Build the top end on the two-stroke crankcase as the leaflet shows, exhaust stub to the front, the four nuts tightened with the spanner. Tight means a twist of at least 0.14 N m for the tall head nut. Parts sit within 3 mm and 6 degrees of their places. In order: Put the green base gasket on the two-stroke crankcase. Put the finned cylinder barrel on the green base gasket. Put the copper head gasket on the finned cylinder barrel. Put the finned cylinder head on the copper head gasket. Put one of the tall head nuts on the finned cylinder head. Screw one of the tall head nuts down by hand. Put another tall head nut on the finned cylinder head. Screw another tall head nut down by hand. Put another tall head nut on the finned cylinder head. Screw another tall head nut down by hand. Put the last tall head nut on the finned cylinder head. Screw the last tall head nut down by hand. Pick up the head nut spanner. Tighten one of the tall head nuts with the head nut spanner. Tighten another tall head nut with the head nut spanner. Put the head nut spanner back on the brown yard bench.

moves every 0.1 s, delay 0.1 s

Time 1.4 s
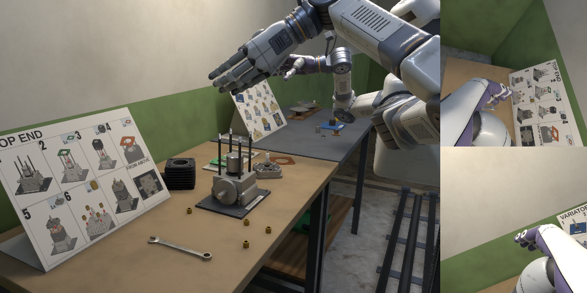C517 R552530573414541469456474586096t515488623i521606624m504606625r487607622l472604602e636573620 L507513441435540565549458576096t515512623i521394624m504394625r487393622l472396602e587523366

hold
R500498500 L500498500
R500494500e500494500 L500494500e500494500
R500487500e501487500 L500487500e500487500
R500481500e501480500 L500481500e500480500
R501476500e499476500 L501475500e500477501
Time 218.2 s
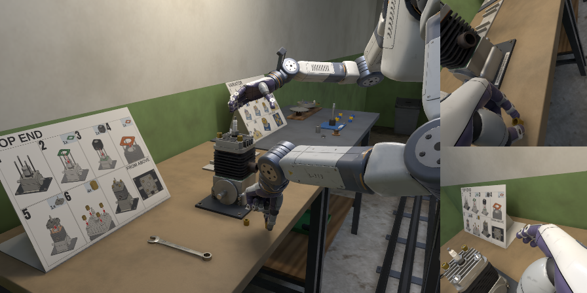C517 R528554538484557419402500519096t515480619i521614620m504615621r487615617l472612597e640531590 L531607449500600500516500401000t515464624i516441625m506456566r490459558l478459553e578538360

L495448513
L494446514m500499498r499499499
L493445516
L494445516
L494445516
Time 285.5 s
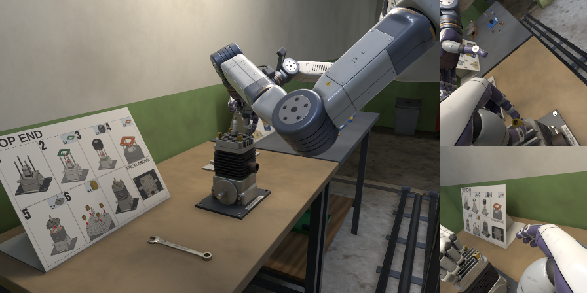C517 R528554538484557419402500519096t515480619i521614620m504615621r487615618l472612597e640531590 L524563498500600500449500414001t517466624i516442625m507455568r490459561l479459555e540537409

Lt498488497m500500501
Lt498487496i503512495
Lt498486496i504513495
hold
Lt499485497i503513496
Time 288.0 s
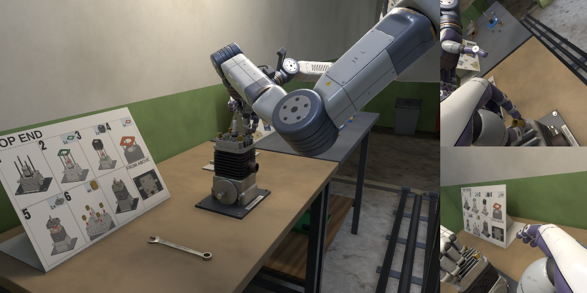C517 R528554538484557419402500519096t515480619i521614620m504615621r487615617l472612597e640531590 L524563498500600500449500414000t511465625i520444625m507455569r490459562l478459556e540537408

Lt502485497
Li499512496
Lt496499500i503500500
Lt495501499i505498499
Lt497502499i503497499
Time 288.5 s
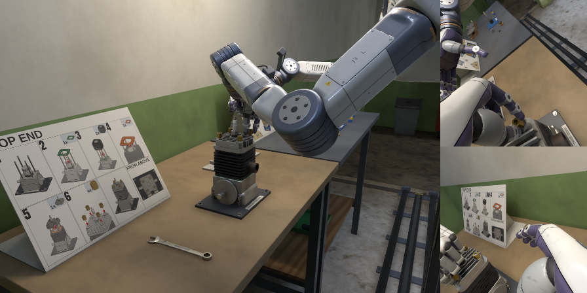C517 R528554538484557419402500519096t515480619i521614620m504615621r487615618l472612597e640531590 L524563498500600500449500414000t506463625i525446625m507455569r490459562l478459556e540537408

Lt502505500i498495500
Lt508506500i493494500
Lt511506500i489495500
Lt510502500i492498500
Lt506496499i496504499
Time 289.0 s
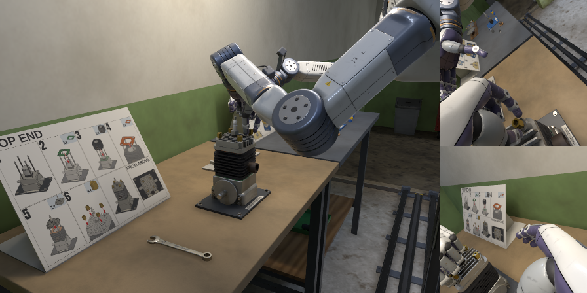C517 R528554538484557419402500519096t515480619i521614620m504615621r487615618l472612597e640531590 L524563498500600500449500414007t513469624i518439625m507455569r490459562l478459556e540537409

Lt502489498i500511498
Lt501486497i502514497
Lt498488497i502513497
hold
Lt497488497i502512496
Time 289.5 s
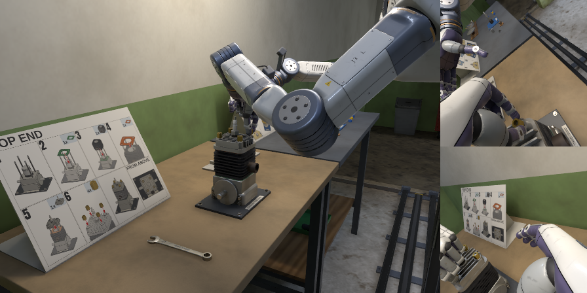C517 R528554538484557419402500519096t515480619i521614620m504615621r487615618l472612597e640531590 L524563498500600500449500414001t516466624i516442625m507455569r490459562l478459556e540537409

L500501500t498487496i503512495
Lt499486496
Li503512496
Lt500485497i502512496
Lt501485497i502513496
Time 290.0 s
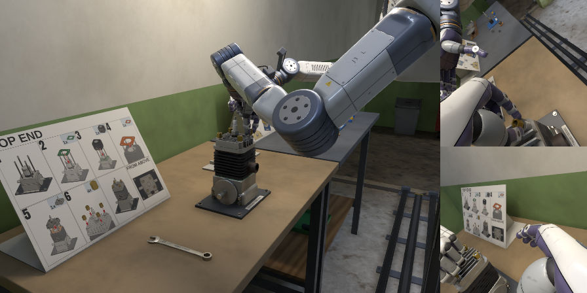C517 R528554538484557419402500519096t515480619i521614620m504615621r487615617l472612597e640531590 L524563498500600500449500414000t511465624i520444625m507455569r490459562l478459556e540537408

Lt502485497
Lt497497500i503501500
Lt496500500i504498500
Lt496501500i504497500
Lt500503500i500496500
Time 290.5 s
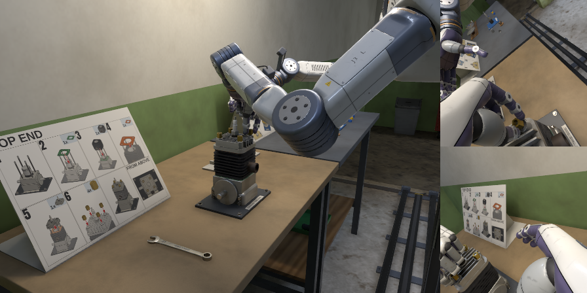C517 R528554538484557419402500519096t515480619i521614620m504615621r487615617l472612597e640531590 L524563498500600500449500414000t505463625i526445625m507455569r490459562l478459556e540538408

Lt506506500i495494500
Lt511506500i490494500
Lt511505499i490496500
Lt507499499i494502500
Lt503492498i499509498
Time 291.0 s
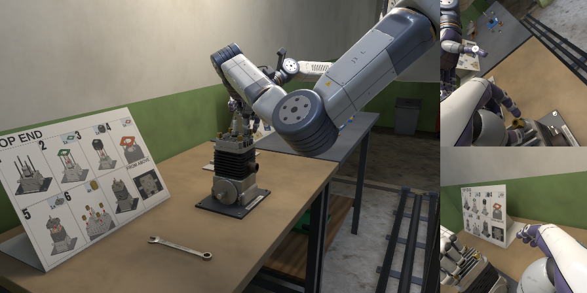C517 R528554538484557419402500519096t515480619i521614620m504615621r487615618l472612597e640531590 L524563498500600500449500414008t515469624i517438625m507455569r490459562l478459556e540538408

Lt501486497i502514497
Lt498487497i502513496
hold
Lt498488497i502512496
Lt499487497i503512496
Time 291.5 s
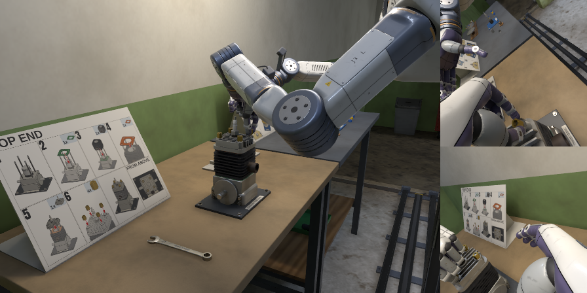C517 R528554538484557419402500519096t515480619i521614620m504615621r487615618l472612597e640531590 L524563498500600500449500414001t514466624i516443625m507455569r490459562l478459556e540538408

hold
Lt499486497i503513496
Lt500485497
Li502513496
hold
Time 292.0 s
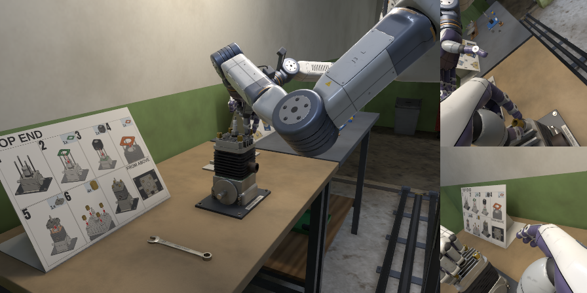C517 R528554538484557419402500519096t515480619i521614620m504615621r487615618l472612597e640531590 L524563498500600500449500414000t510465625i521444626m507455569r490459562l478459556e540537408

Lt497497499i503502499
Lt496499499i504500499
Lt495500499i505498499
Lt498502500i502497500
Lt503505500i497494500
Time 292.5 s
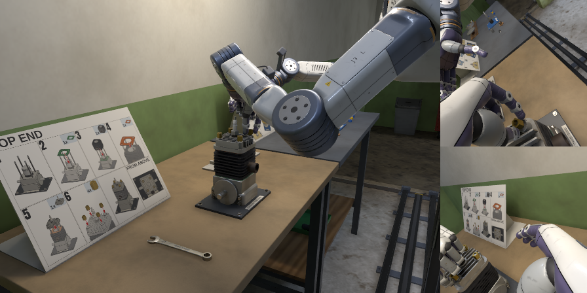C517 R528554538484557419402500519096t515480619i521614620m504615621r487615618l472612597e640531590 L524563498500600500449500414000t504463624i527445624m507455569r490459562l478459556e540538409

Lt509506500i491494500
Lt512505500i489495500
Lt509501500i492500500
Lt505494499i497506499
Lt502488498i501512498
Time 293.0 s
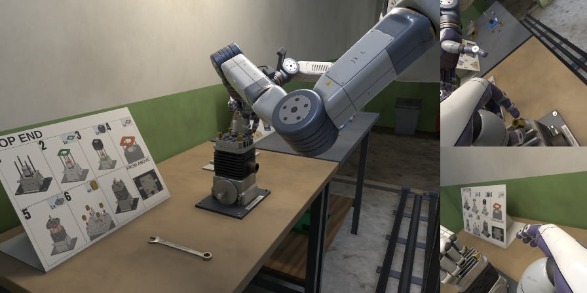C517 R528554538484557419402500519096t515480619i521614620m504615621r487615618l472612597e640531590 L524563498500600500449500414007t516469624i516439625m507455569r490459562l478459556e540538409

Lt501486497i502514497
Lt498488497
Li502513496
Lt497487496i503513495
hold
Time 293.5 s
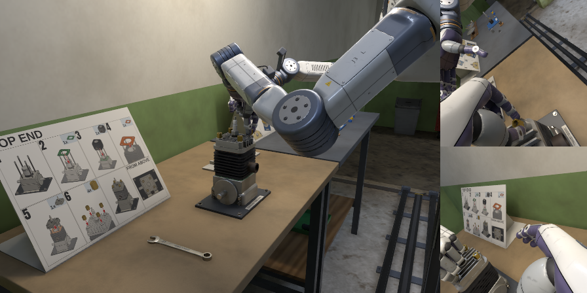C517 R528554538484557419402500519096t515480619i521614620m504615621r487615618l472612597e640531590 L524563498500600500449500414002t515466625i516443625m507455569r490459562l478459556e540538408

Lt499486496i504513495
Lt500485497i503512496
hold
Lt502485497i501512496
Li500512496
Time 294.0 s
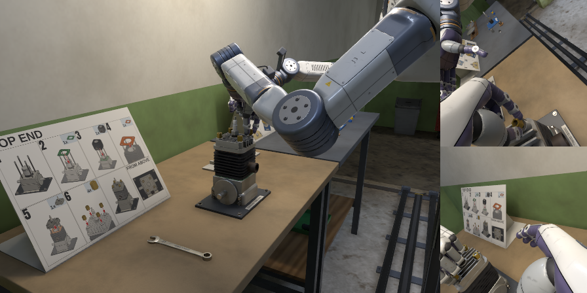C517 R528554538484557419402500519096t515480619i521614620m504615621r487615618l472612597e640531590 L524563498500600500449500414000t509464625i521445625m507455569r490459562l478459556e540537408

Lt496498500i503501500
Lt495501500i504498500
Li503497500
Lt501504500i499495500
Lt507506500i494494500
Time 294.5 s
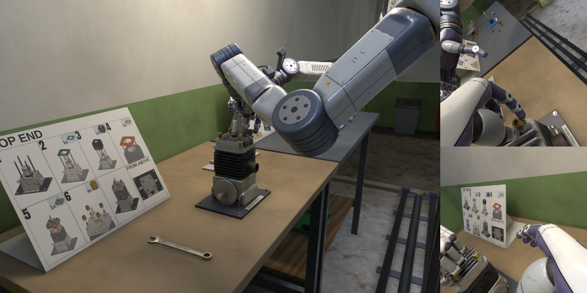C517 R528554538484557419402500519096t515480619i521614620m504615621r487615618l472612597e640531590 L524563498500600500449500414000t503464625i527444625m507455569r490459562l478459556e540538409

Lt511506500i490495500
Lt510503499i491498500
Lt507497499i495503499
Lt503490498i499509498
Lt501486497i502513497
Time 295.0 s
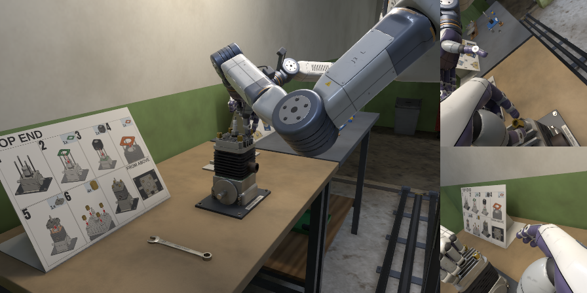C517 R528554538484557419402500519096t515480619i521614620m504615621r487615617l472612597e640531590 L524563498500600500449500414004t516468624i516440625m507455569r490459562l478459556e540538408

Lt498487497i502513497
hold
Li502512495
Lt499487496i503512495
Lt499486496i504512495
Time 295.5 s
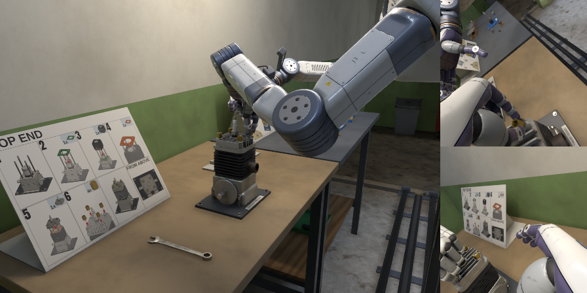C517 R528554538484557419402500519096t515480619i521614620m504615621r487615618l472612597e640531590 L524563498500600500449500414001t514466625i516443625m507455569r490459562l478459556e540538408

Lt499485496
Li502513496
Lt501485497i501513496
hold
Lt498497500i503502500
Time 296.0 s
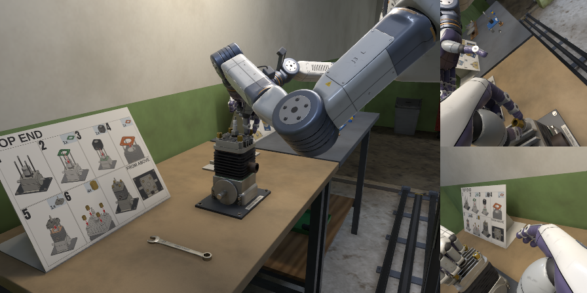C517 R528554538484557419402500519096t515480619i521614620m504615621r487615618l472612597e640531590 L524563498500600500449500414000t508464625i522446625m507455569r490459562l478459556e540537408

Lt496500500i504499500
Lt496501500i504497500
Lt499502500i501496500
Lt505505500i496494500
L500501500t510506500i491494500
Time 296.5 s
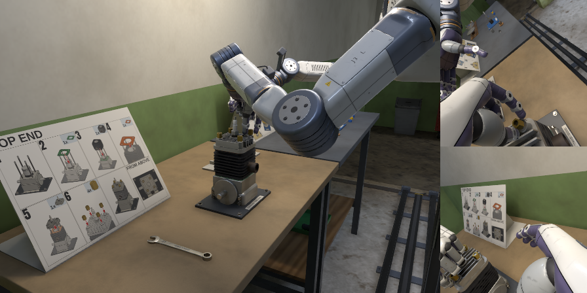C517 R528554538484557419402500519096t515480619i521614620m504615621r487615618l472612597e640531590 L524563498500600500449500414000t504465625i526443625m507455569r490459562l478459556e540538409

Lt512505500i490496500
Lt508500499i493501499
Lt504493498i498507498
Lt501487497i501513497
Lt501486497i502513497
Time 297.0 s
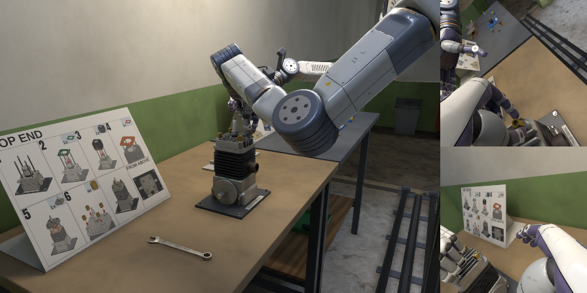C517 R528554538484557419402500519096t515480619i521614620m504615621r487615618l472612597e640531590 L524563498500600500449500414003t517467624i516441624m507455569r490459562l478459556e540538409

Lt498488497i502512497
Lt497488497i502512496
L500500500t498487496i503512495
Lt498486496
Li503512496
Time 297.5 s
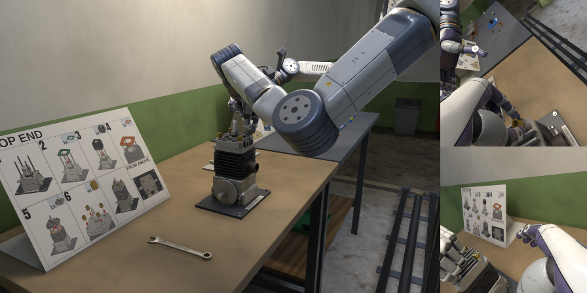C517 R528554538484557419402500519096t515480619i521614620m504615621r487615617l472612597e640531590 L524563498500600500449500414001t513466625i517443625m507455569r490459562l478459556e540538408

Lt500485496i503512496
Lt500485497i502513496
Li501513496
hold
Lt496498500i503500500
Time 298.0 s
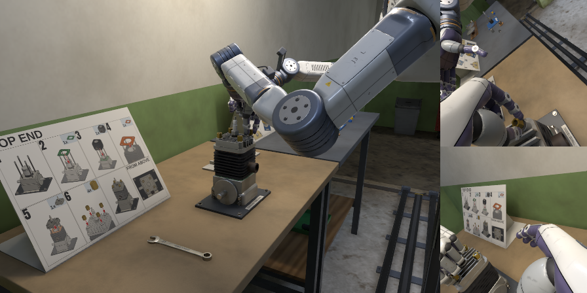C517 R528554538484557419402500519096t515480619i521614620m504615621r487615618l472612597e640531590 L524563498500600500449500414000t508463625i523446625m507455569r490459562l478459556e540538408

Lt496501500i505497500
Lt497502500i503496500
Lt502505500i498495500
Lt508506500i493494500
Lt512505500i490495500
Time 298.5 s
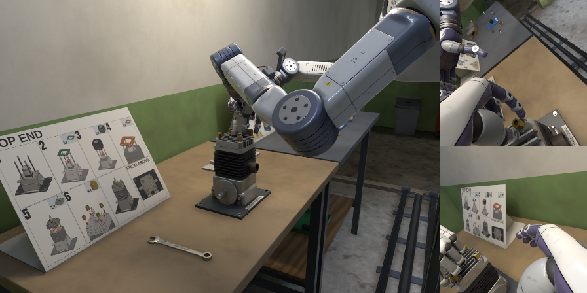C517 R528554538484557419402500519096t515480619i521614620m504615621r487615618l472612597e640531590 L524563498500600500449500414002t505466625i525442625m507455569r490459562l478459556e540538409

Lt510502499i492498500
Lt506496499i496504499
Lt502489498i500511498
Lt501486497i502514497
Lt498487497i502513497
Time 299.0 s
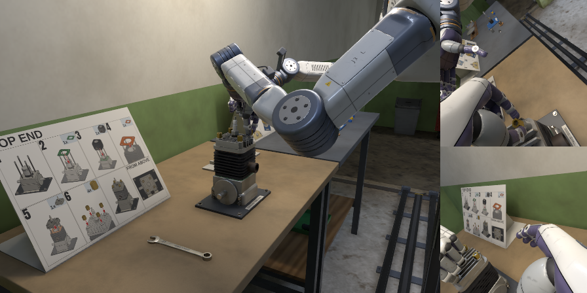C517 R528554538484557419402500519096t515480619i521614620m504615621r487615618l472612597e640531590 L524563498500600500449500414002t517466624i516442625m507455569r490459562l478459556e540538409

Li502512496
Lt497488496i502512495
Lt498487496
Lt499486496i503512495
Li503512496
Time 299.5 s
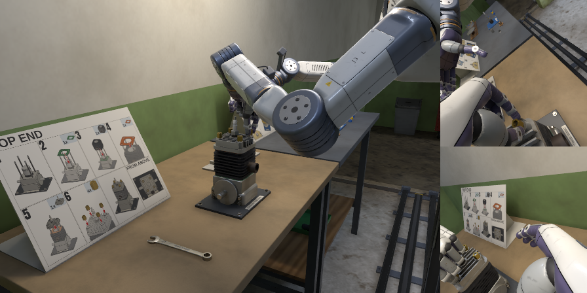C517 R528554538484557419402500519096t515480619i521614620m504615621r487615618l472612597e640531590 L524563498500600500449500414001t513466624i517443625m507455569r490459562l478459556e540538408

Lt500485497i503512496
Lt501485497i502513496
hold
Lt496497500i502501500
Lt495500500i503498500
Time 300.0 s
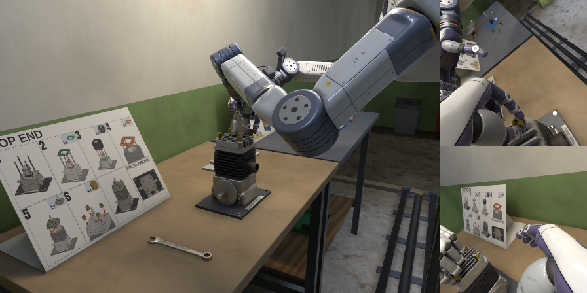C517 R528554538484557419402500519096t515480619i521614620m504615621r487615618l472612597e640531590 L524563498500600500449500414000t508463625i524446625m507455569r490459562l478459556e540538408

Lt496501500i503497500
Lt501504500i501496500
Lt506506500i495494500
Lt511506500i491494500
Lt511504499i490496500
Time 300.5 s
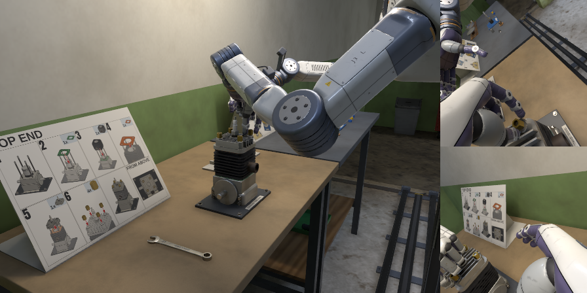C517 R528554538484557419402500519096t515480619i521614620m504615621r487615618l472612597e640531590 L524563498500600500449500414004t508467625i524440625m507455569r490459562l478459556e540538409

Lt507498499i494502500
Lt503492498i498509498
Lt501487497i501514497
Lt498487497i502513496
hold
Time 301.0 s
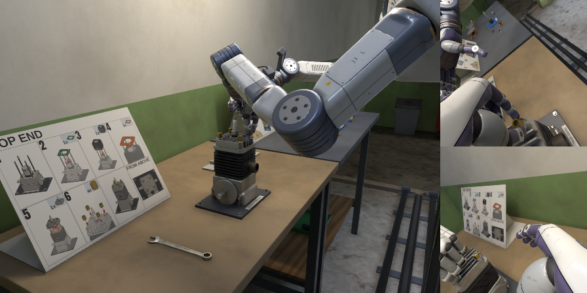C517 R528554538484557419402500519096t515480619i521614620m504615621r487615618l472612597e640531590 L524563498500600500449500414002t516466624i516442625m507455569r490459562l478459556e540538409

Lt498488497
Lt499487497i503512496
Li504512496
Lt499486497i504513496
Lt500485497
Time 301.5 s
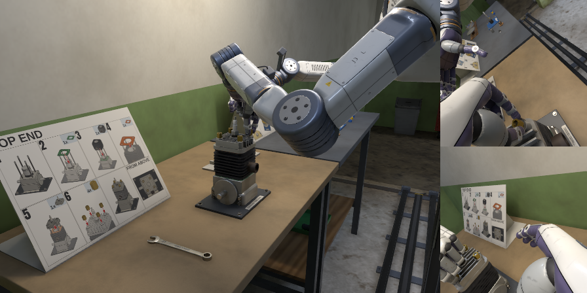C517 R528554538484557419402500519096t515480619i521614620m504615621r487615618l472612597e640531590 L524563498500600500449500414001t513465625i519443625m507455569r490459562l478459556e540538408

Li501513496
Lt502485497
Lt497497499i502502499
Lt496499499i503499499
Lt495501499i504498499
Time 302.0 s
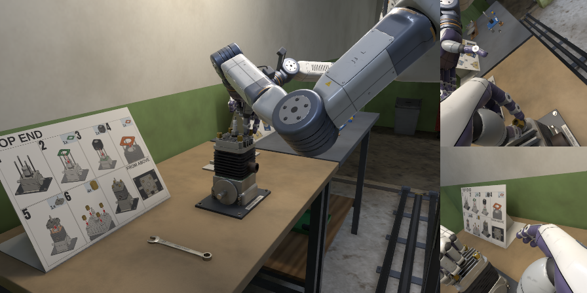C517 R528554538484557419402500519096t515480619i521614620m504615621r487615618l472612597e640531590 L524563498500600500449500414000t507463625i524446625m507455569r490459562l478459556e540538408

Lt498502500i502497500
Lt503505500i497495501
Lt509506500i492494500
Lt512505500i490495500
Lt509501500i493499500
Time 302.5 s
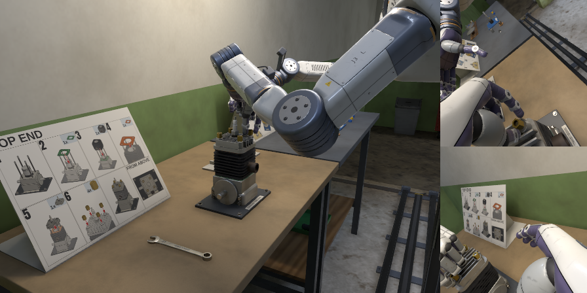C517 R528554538484557419402500519096t515480619i521614620m504615621r487615618l472612597e640531590 L524563498500600500449500414006t510468625i521439625m507455569r490459562l478459556e540538409

Lt505494499i497506499
Lt502488497i501512497
Lt501486497i502514497
Lt498488497i502513497
Lt498488497i502512496
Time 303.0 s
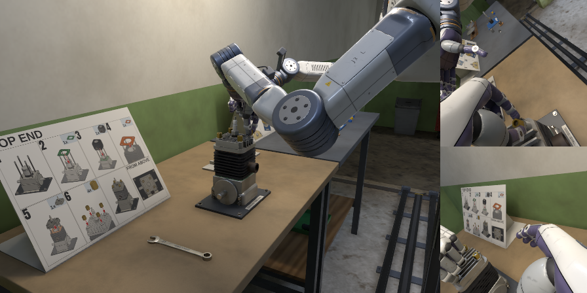C517 R528554538484557419402500519096t515480619i521614620m504615621r487615617l472612597e640531590 L524563498500600500449500414002t516466624i517442625m507455569r490459562l478459556e540538409

L500501500t498487496i502512495
Lt499486496i503512495
hold
Lt500485497i503512496
Lt501485497
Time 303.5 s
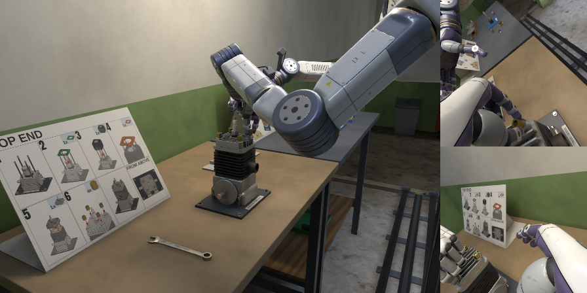C517 R528554538484557419402500519096t515480619i521614620m504615621r487615617l472612597e640531590 L524563498500600500449500414001t511465624i520444625m507455569r490459562l478459556e540538408

Li501513496
Lt503486497
Lt497498500i503500500
Lt496501500i504497500
hold
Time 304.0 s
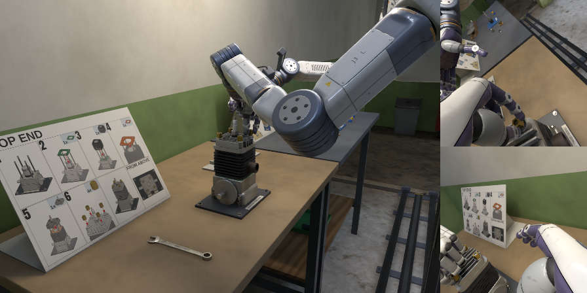C517 R528554538484557419402500519096t515480619i521614620m504615621r487615618l472612597e640531590 L524563498500600500449500414000t506463625i525446625m507455569r490459562l478459556e540538409

Lt501504499i499495500
Lt506506500i493494500
Lt511506500i489494500
Lt510503500i491498500
Lt507497499i496503499
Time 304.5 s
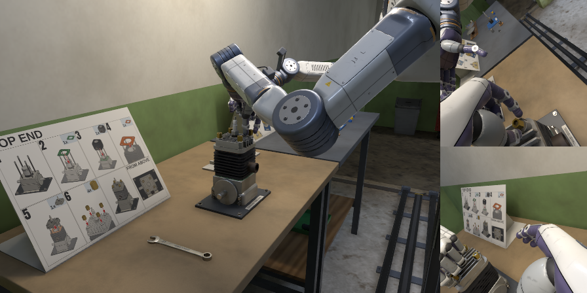C517 R528554538484557419402500519096t515480619i521614620m504615621r487615617l472612597e640531590 L524564498500600500449500414007t512469625i519438625m507455569r490459562l478459556e540538409

Lt503490498i500510498
Lt501486497i501514497
Lt498487497i502513497
hold
hold
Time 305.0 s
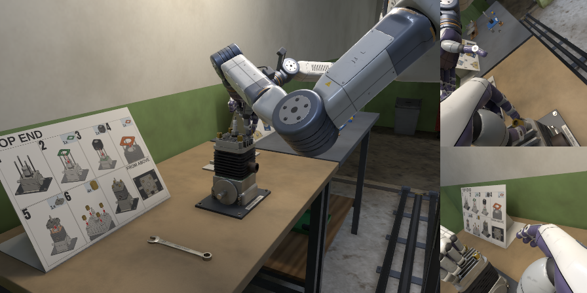C517 R528554538484557419402500519096t515480619i521614620m504615621r487615618l472612597e640531590 L524563498500600500449500414002t515466625i516443625m507455569r490459562l478459556e540538409

Lt499487496
Lt499486496i503512495
Lt499485496
Lt500485497i503513496
Lt501485497
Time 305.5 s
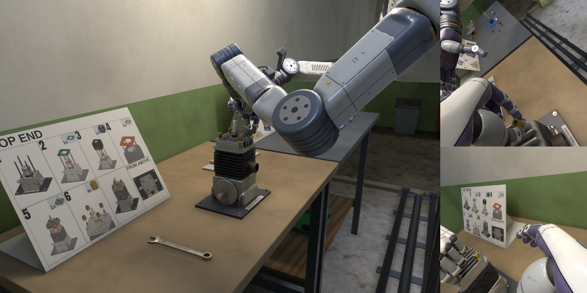C517 R528554538484557419402500519096t515480619i521614620m504615621r487615618l472612597e640531590 L524564498500600500449500414000t511465624i521444625m507455569r490459562l478459556e540538408

Li500512496
Lt497497500i502501500
Lt496500500i504499500
Lt496501500i504497500
Lt499503499i501496499
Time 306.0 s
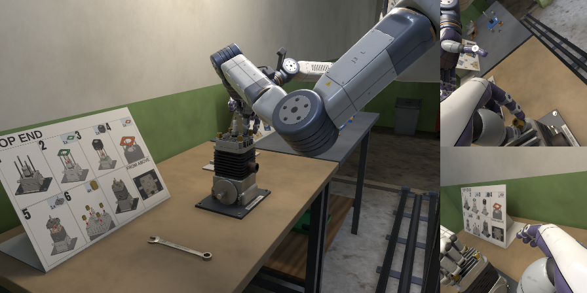C517 R528554538484557419402500519096t515480619i521614620m504615621r487615617l472612597e640531590 L524564498500600500449500414000t505463625i526446625m507455569r490459562l478459556e540538409

Lt505505500i496494500
Lt510506500i491494500
Lt512505500i490496500
Lt508500499i493501499
Lt504493498i498507498
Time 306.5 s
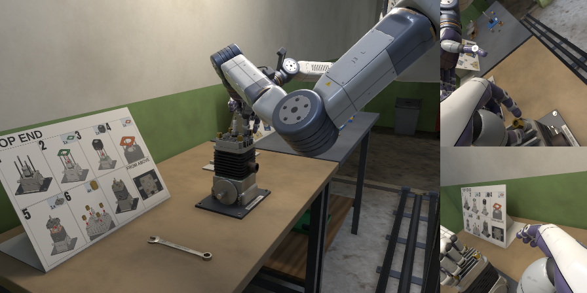C517 R528554538484557419402500519096t515480619i521614620m504615621r487615617l472612597e640531590 L524564498500600500449500414007t515469625i517438625m507455569r490459562l478459556e540538409

Lt501487497i501513497
Lt501486497i502513497
Lt498488497i502512497
Lt497488497i502512496
Lt497487497i502512496
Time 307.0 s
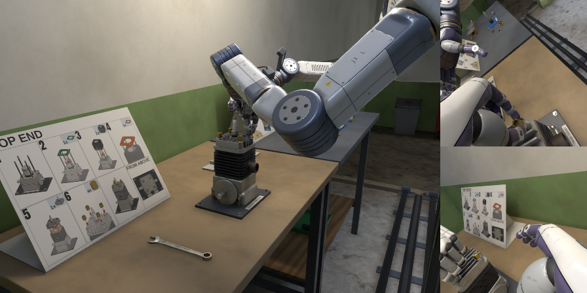C517 R528554538484557419402500519096t515480619i521614620m504615621r487615618l472612597e640531590 L524563498500600500449500414002t516466624i517443625m507455569r490459562l478459556e540538409

Li503512496
Lt499486496
Lt500485496i503513496
hold
Lt502485497i501513496
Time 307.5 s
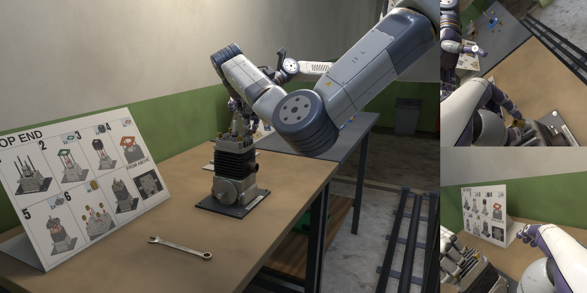C517 R528554538484557419402500519096t515480619i521614620m504615621r487615618l472612597e640531590 L524563498500600500449500414000t510465625i521444625m507455569r490459562l478459556e540538408

hold
Lt496498500i504500500
Lt495500499i505498499
Lt496502499i503496499
Lt502504500i498494500
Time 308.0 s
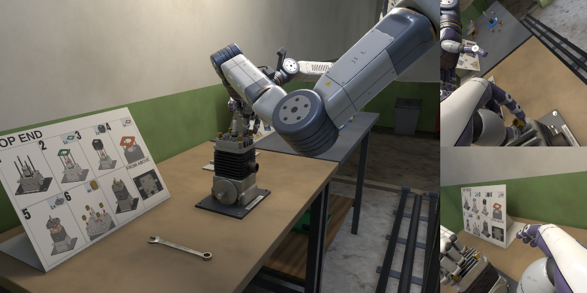C517 R528554538484557419402500519096t515480619i521614620m504615621r487615618l472612597e640531590 L524564498500600500449500414000t504463624i527445625m507455569r490459562l478459556e540538409

Lt508506500i493494500
Lt511505500i489495500
Lt510502500i492499500
Lt506496499i496504499
Lt502489498i500511498
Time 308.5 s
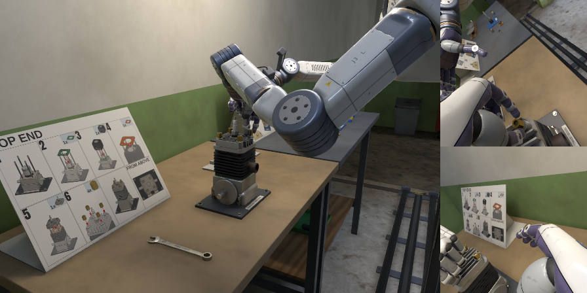C517 R528554538484557419402500519096t515480619i521614620m504615621r487615618l472612597e640531590 L524564498500600500449500414007t516469624i516439625m507455569r490459562l478459556e540538409

Lt501486497i502514497
Lt498487497
Li502512496
Li502512496
Lt499487496i503512495
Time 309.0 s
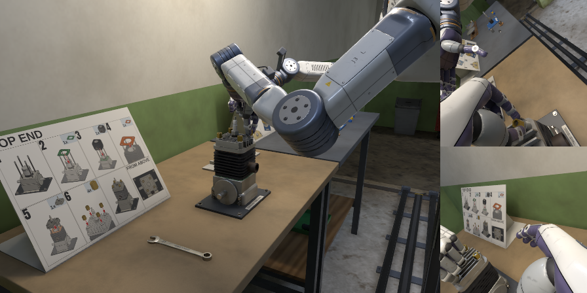C517 R528554538484557419402500519096t515480619i521614620m504615621r487615618l472612597e640531590 L524563498500600500449500414001t515466625i516443625m507455569r490459562l478459556e540538409

Lt499486496
Lt499485497i503513496
hold
Lt501485497i501513496
hold
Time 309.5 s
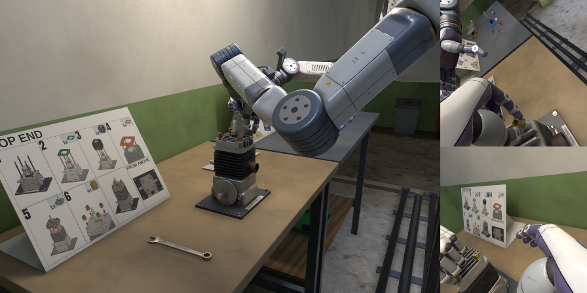C517 R528554538484557419402500519096t515480619i521614620m504615621r487615618l472612597e640531590 L524563498500600500449500414000t509464625i521445625m507455569r490459562l478459556e540538408

Lt497497499i503501499
Lt495500499i505498499
hold
Lt500503500i501496500
Lt506506500i495494501
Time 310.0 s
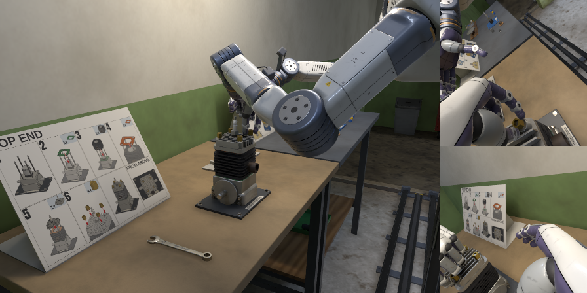C517 R528554538484557419402500519096t515480619i521614620m504615621r487615618l472612597e640531590 L524564498500600500449500414000t504464624i527444624m507455569r490459562l478459556e540538409

Lt511506500i490494500
Lt511504500i490496500
Lt507499499i494502499
Lt503492499i499509499
Lt501486497i501514497
